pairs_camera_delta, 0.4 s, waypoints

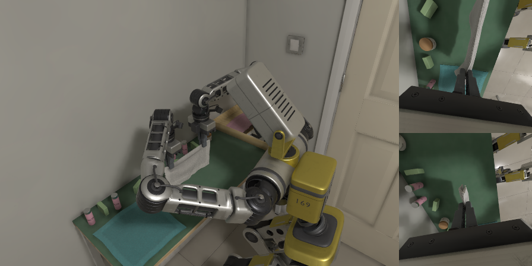R 14 43 1177, 6 83 55, 70 36 -62, 5. L -113 121 1077, 6 82 56, 70 37 -61, 5. Base. Camera 886, -6 -83 -56

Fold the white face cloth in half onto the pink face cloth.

R: position x=+1 y=-1 z=+1 grip=-5 | L: position x=+1 y=-1 z=+1 rotation rx=-0.1 ry=+0.1 rz=+0.1 grip=-5 | base forward=+0 left=+0 turn_left=-7.4
